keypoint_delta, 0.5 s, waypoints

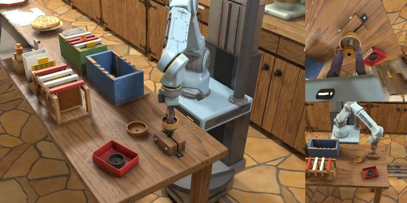R 63 691 1007, 0 100 0, 7 0 -100, 31. Base. Camera 1657, 0 53 85, 100 0 0

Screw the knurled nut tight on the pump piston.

R486502505520499465480499540 B500500500
